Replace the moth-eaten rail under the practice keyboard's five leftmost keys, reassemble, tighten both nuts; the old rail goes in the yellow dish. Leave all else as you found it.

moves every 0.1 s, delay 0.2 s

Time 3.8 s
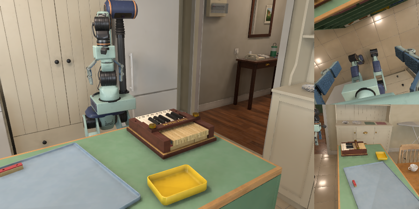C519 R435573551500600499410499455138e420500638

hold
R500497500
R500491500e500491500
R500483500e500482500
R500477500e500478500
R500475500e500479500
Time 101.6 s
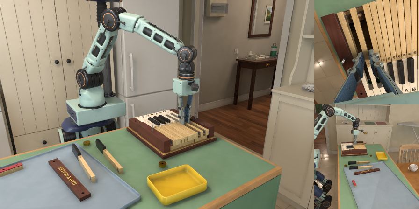C519 R529601495500600500416500446016e455499529

R500500500500501500484
hold
hold
hold
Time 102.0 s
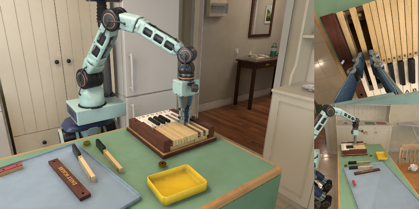C519 R529602495500600500416500446015e455499529

hold
hold
hold
hold
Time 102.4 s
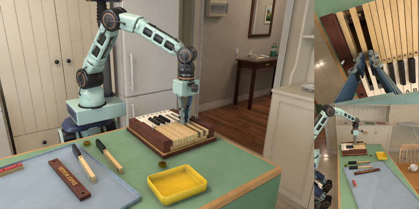C519 R529602495500600500416500446012e455499529

R500489500
R500478499
R499470499
R496468497
R482468488
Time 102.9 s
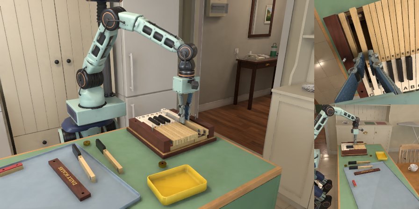C519 R529597495500600500416500446012e454497530

R466471478
R453481470
R447491466
R445498465
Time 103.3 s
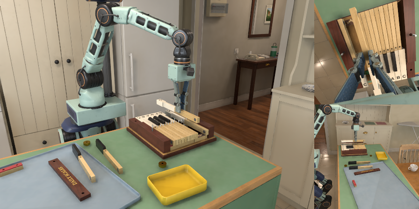C519 R521584490500600500416500446012e447493532

R445500464
R445502464
R445505465500500500500
R447510466e481500491
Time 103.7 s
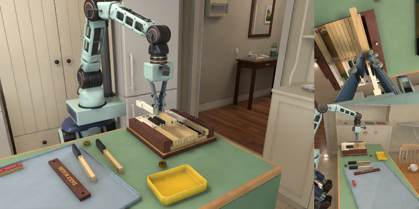C519 R495582473500600500416500446012e433488532

R448517467
R456527472
R466535478
R479542486
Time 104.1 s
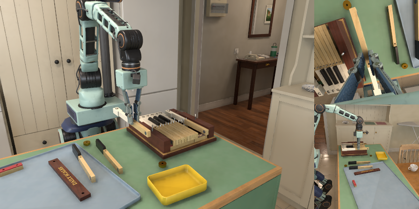C519 R474586459501600500416501446012e427488528

R490544493
R497535498
R499523500
R500514501
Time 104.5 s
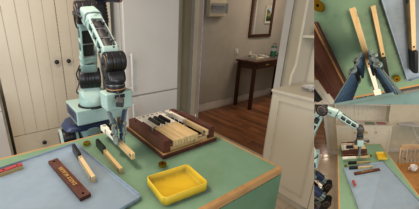C519 R464604452500600500416500446012e427492521

R500510501
hold
R500502500
hold
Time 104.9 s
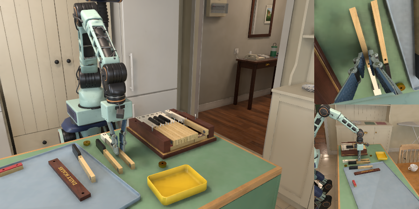C519 R464611453500600500416500446012e428494518

hold
R500502500500500500513
hold
hold
hold
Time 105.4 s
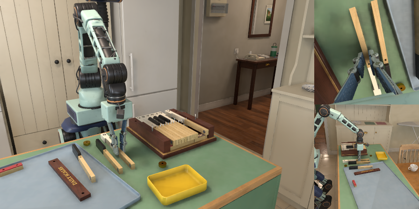C519 R464612453500600500416500446018e428494518

R500492500500499500500
R501478500500497500500
R504464505500491500500
R509455514500482500500
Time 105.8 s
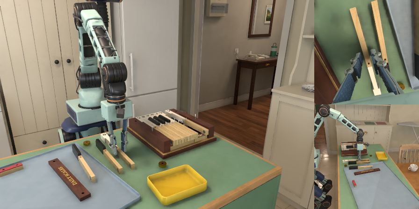C519 R464609453500600500417500445025e428494518

R517457526500476500533
R525466538500473500500
R531477547501472500500
R534485553501471500500
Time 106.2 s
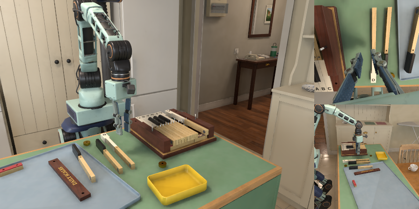C519 R469591461500600499435499424028e425488528

R535491555501470500500
R536496556501470500500
R536499555501470500500
R535501555501471500500
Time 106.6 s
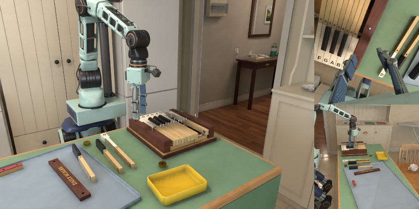C519 R484585484500600499474499403058e425484540

R536501555501471500500
R536501555501470500500
R534506552501471499500
R530513547501474499500
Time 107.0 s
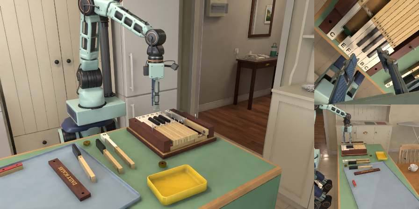C519 R500586508499600499519500402058e427483546

R522519534501479499500
R511521516500487499500
R503517505501494500500
R500508501
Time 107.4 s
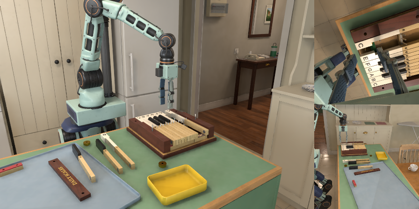C519 R511592525500600500552500414058e433484545

hold
hold
R501507500
R502515500
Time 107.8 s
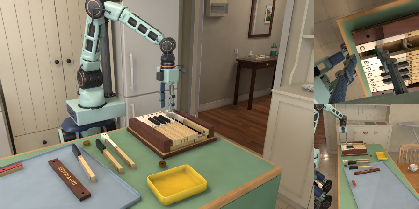C519 R511595526500600500554500416058e435485543

R501518500
R500516500499500499500
R499510500
hold
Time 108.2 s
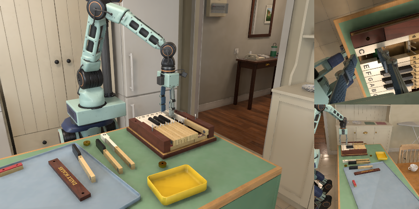C519 R512601526500600500554500416058e437487541

hold
R500499499500500500460
R500499500500500500460
R500500500500500500460
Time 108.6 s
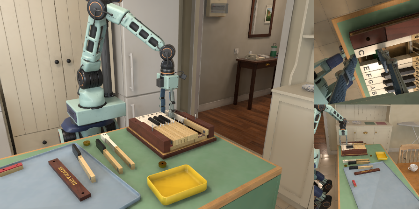C519 R512603526500600500554500416058e438487540

R500500500500500500460
R500500500500500500490
R500500500500500500490
R500500500500500500490
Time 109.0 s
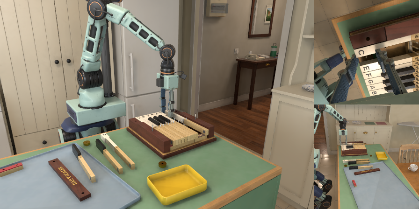C519 R512602526500600500554499416049e438487540

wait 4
R500489500
R500478500
R500470499
R496469497
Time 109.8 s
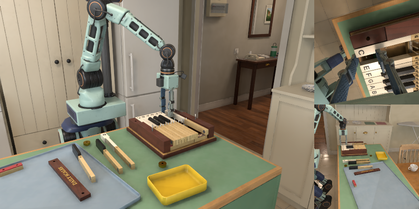C519 R512601526500600500554500416049e437486541

R482468489
R466470479500500500500
R453480470
R447492466
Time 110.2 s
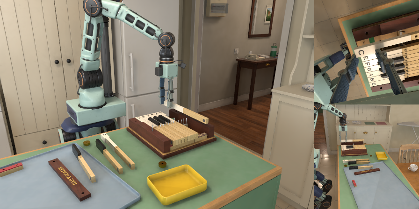C519 R509588524500600500554500416049e430483547

R444498465
R444500465
R446506465
R448514467
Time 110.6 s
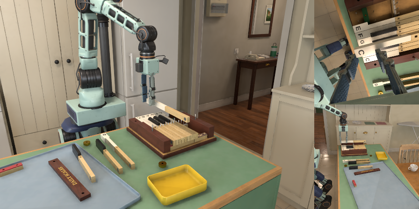C519 R486582510501600500554500416049e419480558

R459528474
R470541482
R484548490
R494548496
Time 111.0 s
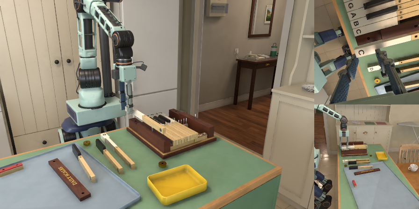C519 R465589496501600501554500416049e417480559

R499537499
R500524500
R501515500
R501510501500500499500
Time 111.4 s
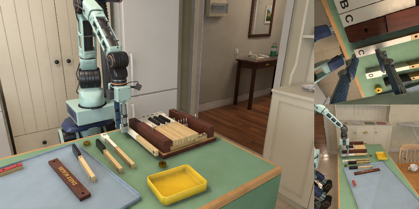C519 R460608493499600500554501416049e420482547

hold
hold
R500502500
hold
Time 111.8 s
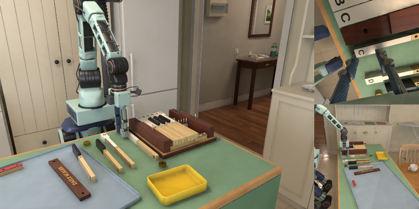C519 R461612493501600500554499416049e421482544

R500502500500500500513
hold
hold
hold
R500497500
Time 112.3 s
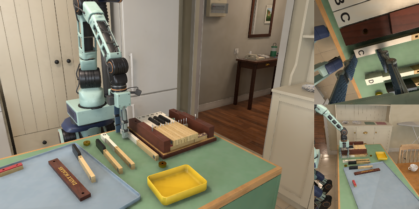C519 R461613493501600500554500416062e421482544

R500485500
R501470500
R506456503
R512450508500500501496
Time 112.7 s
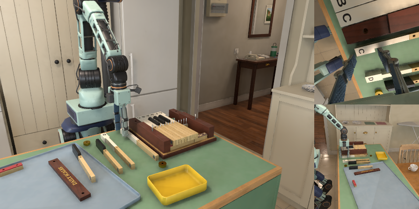C519 R461606493501600500554499416062e419481549

R527454517
R540465525501500500500
R550481531
R556494535
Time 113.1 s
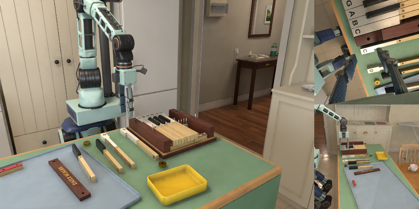C519 R469589499500600499554499416058e417480558

R558501537
R557503536500500500500
R552510533e523506472
R544517529
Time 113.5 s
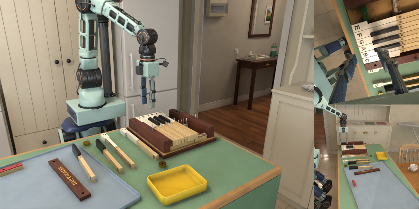C519 R492585514500600500554500416058e421481555

R527521517
R511521508
R502513502
R500504500
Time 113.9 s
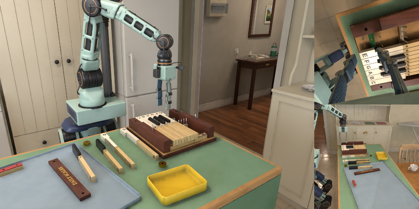C519 R508593524499600500554500416058e431484545

hold
hold
R500508499
R500516499
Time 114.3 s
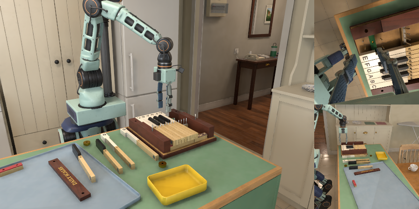C519 R508595524500600500554500416058e432484543

R500519500
R500516500
R500510500
hold
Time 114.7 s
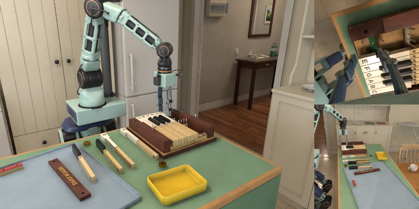C519 R508602524500600500554500416058e435486540

hold
R500500500500500500460
R500500500500500500460
R500500500500500500460
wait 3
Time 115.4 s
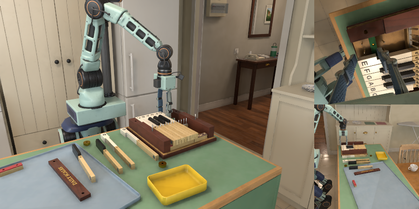C519 R508603524500600500554500416058e435486540

hold
R500500500500500500460
R500500500500500500490
R500500500500500500490
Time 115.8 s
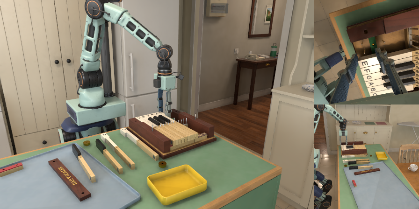C519 R508603524500600500554500416049e435486540

R500500500500500500490
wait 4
R500489500
R500478500
R499471499
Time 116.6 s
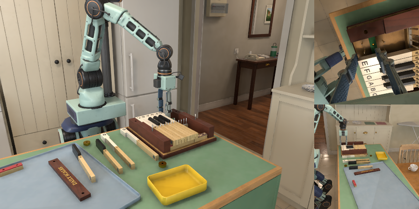C519 R508603524500600500554500416049e435486540

R496469497
R483468488
R468470479
R455480471500500500500
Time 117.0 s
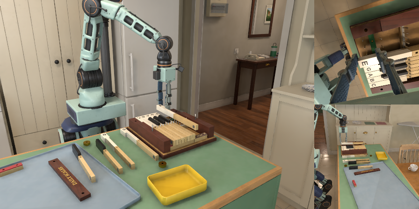C519 R507590523500600500554500416049e428483547

R448491467
R445498465
R445501465
R446508466
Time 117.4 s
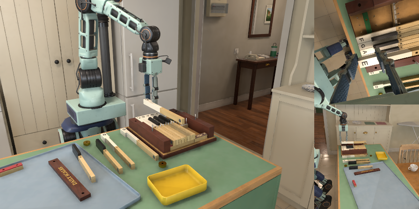C519 R487582510501600501554500416049e419480558

R450517468
R460530474
R470541481
R483547489
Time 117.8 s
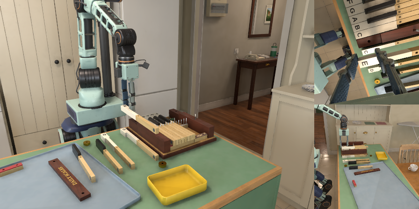C519 R466586497501600501554500416049e417480560

R494545496499500500500
R499534499
R500523500
R500514501
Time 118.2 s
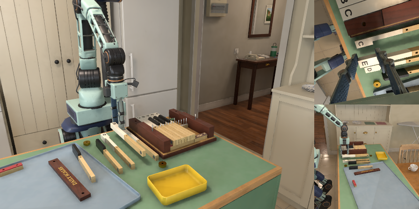C519 R458605491500600501554501416049e418481548

R501509501
R501505500
hold
hold
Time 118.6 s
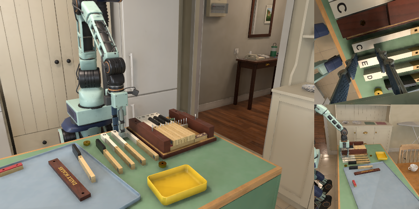C519 R458612491500600500554500416049e420482544

R500503500500500500513
hold
hold
hold
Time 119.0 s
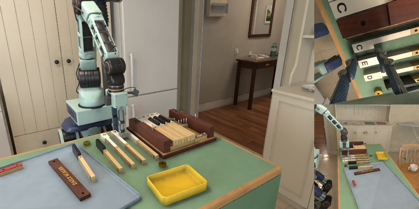C519 R458613491500600500554500416055e420482543

R500491500
R501477500
R505463499
R511453497
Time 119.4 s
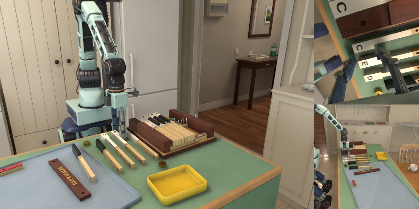C519 R458612491500600500554500416062e420482544

R524452494501500500468
R540460492
R554473489
R562486487
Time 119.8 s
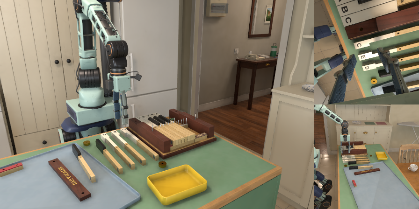C519 R463593490500600499554499416059e418480553

R566496486
R568500486
R568501487
R567501487
